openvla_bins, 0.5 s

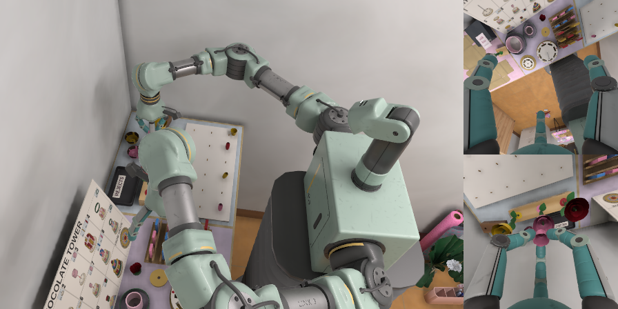R -263 -77 1329, -11 62 78, -77 44 -45, 22, tips 0 -18 147, 16 10 146, -17 10 146. L -133 142 857, -11 62 78, 4 -78 62, 142, tips 0 82 147, 71 -41 147, -71 -41 147. Base. Camera 1291, 11 -61 -78

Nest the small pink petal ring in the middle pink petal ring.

123 130 128 128 128 128 13 128 128 128 128 128 128 128 128 128 128 128 128 128 128 128 255 128 128 128 128 128 128 128 128 128 128 128 128
